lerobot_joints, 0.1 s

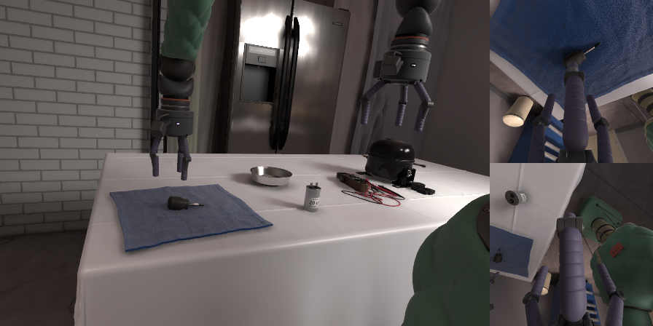R joints -22 12 16 114 -26 48 71, 408 -67 259, 0 0 -100, -50 -87 0, 102. L joints 14 49 8 67 -24 53 -2, 641 337 106, 0 0 -100, -4 -100 0, 66. Torso joints 228. Camera -34 449 295, 89 -39 -22, -38 -92 9
{"right_j1.pos": -21.9, "right_j2.pos": 12.2, "right_j3.pos": 15.9, "right_j4.pos": 114.3, "right_j5.pos": -25.7, "right_j6.pos": 48.0, "right_j7.pos": 70.8, "right_grip.pos": 100, "left_j1.pos": 14.3, "left_j2.pos": 49.4, "left_j3.pos": 8.0, "left_j4.pos": 66.8, "left_j5.pos": -24.4, "left_j6.pos": 53.4, "left_j7.pos": -2.0, "left_grip.pos": 64, "t1.pos": 228.4}

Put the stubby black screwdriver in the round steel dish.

{"right_j1.pos": -22.0, "right_j2.pos": 12.2, "right_j3.pos": 15.9, "right_j4.pos": 114.3, "right_j5.pos": -25.6, "right_j6.pos": 48.0, "right_j7.pos": 70.7, "right_grip.pos": 100, "left_j1.pos": 14.1, "left_j2.pos": 53.5, "left_j3.pos": 8.4, "left_j4.pos": 63.9, "left_j5.pos": -25.0, "left_j6.pos": 51.5, "left_j7.pos": -1.3, "left_grip.pos": 64, "t1.pos": 228.4}
